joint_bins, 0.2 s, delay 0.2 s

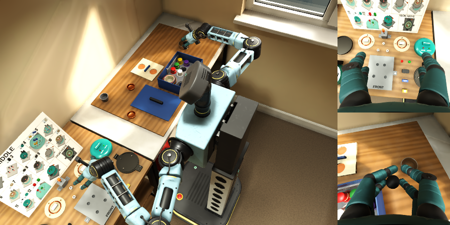R joints 75 109 -81 103 -94 40 -80, 458 -600 139, 68 -16 -71, -22 -98 0, 5, tips 19 1 127, 19 22 131, -19 19 133, -19 -23 132. L joints 83 115 -67 136 -94 66 -59, 403 416 213, 61 5 -79, 9 -100 0, 112, tips 19 66 131, 19 -66 131, -19 -66 131, -19 66 131. Torso joints 618. Base. Camera -213 603 1316, 34 -47 -82, -87 -50 -7

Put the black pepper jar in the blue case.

126 126 137 155 97 162 189 12 128 128 128 128 128 128 128 128 128 128 128 128 128 128 128 128 128 128 128 255 128 128 128 128 128 128 128 128 128 128 128 128 128 128 128 128
